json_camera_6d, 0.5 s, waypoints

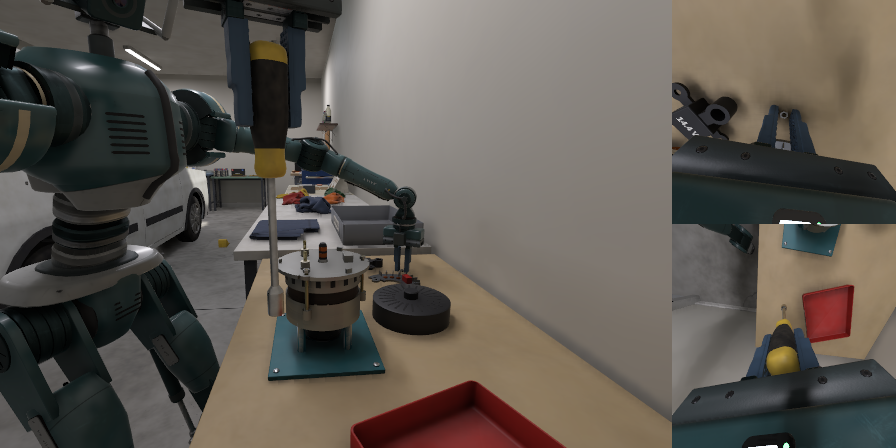R -55 -91 268, 0 98 21, 89 -9 45, 29. L 197 129 980, 0 98 19, 87 10 -48, 17. Base. Camera 327, 0 -98 -19
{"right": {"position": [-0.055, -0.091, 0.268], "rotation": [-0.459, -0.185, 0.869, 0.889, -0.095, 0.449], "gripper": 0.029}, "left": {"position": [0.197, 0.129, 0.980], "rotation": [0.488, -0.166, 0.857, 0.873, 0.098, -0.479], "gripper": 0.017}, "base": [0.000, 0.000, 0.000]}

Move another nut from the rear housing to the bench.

{"right": {"position": [-0.055, -0.091, 0.268], "rotation": [-0.458, -0.185, 0.869, 0.889, -0.095, 0.449], "gripper": 0.000}, "left": {"position": [0.190, 0.074, 0.950], "rotation": [0.637, -0.146, 0.757, 0.771, 0.126, -0.625], "gripper": 0.014}, "base": [0.000, 0.000, 0.000]}
